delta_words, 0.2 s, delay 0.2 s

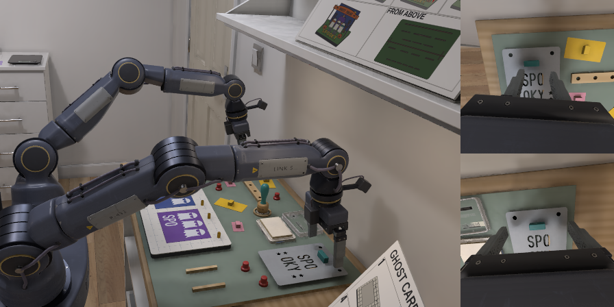R 255 571 855, 13 99 4, 30 0 -95, 110. L 82 557 1351, 23 97 5, 18 1 -98, 46. Base. Camera 626, 3 39 92, 100 -7 0

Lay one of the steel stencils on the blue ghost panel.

R right 0 L right 16 down 12 away 16 ccw 8 tipright 1
